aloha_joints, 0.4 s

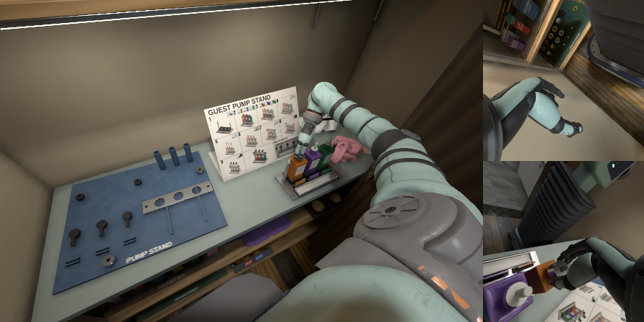R joints 32 67 -24 60 154 -136 -70, 382 -495 984, 1 0 -100, -41 91 0, 29, tips 13 17 105, 20 59 105, 6 60 106. L joints -38 8 -3 86 10 -45 1, 24 325 612, -48 23 -85, -86 5 50, 39, tips 13 -4 104, 12 -75 105, 6 -36 62. Torso joints 352. Base. Head -31 46. Camera 76 -44 1482, 57 -36 -74, -52 -85 2
[-0.665, 0.133, -0.060, 1.499, 0.173, -0.782, 0.014, 0.48, 0.013, -0.004, 0.104, 0.012, -0.075, 0.105, 0.006, -0.036, 0.062, 0.557, 1.177, -0.412, 1.051, 2.693, -2.379, -1.213, 0.36, 0.013, 0.017, 0.105, 0.020, 0.059, 0.105, 0.006, 0.060, 0.106, 0.352, 0.000, 0.000, 0.000, -0.548, 0.803]

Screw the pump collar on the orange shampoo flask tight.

[-0.665, 0.133, -0.060, 1.499, 0.173, -0.781, 0.014, 0.49, 0.013, -0.004, 0.104, 0.012, -0.075, 0.105, 0.006, -0.036, 0.062, 0.384, 1.221, -0.268, 1.169, 2.568, -2.040, -1.094, 0.16, 0.014, 0.030, 0.102, 0.020, 0.056, 0.105, 0.006, 0.054, 0.104, 0.352, 0.000, 0.000, 0.000, -0.547, 0.803]
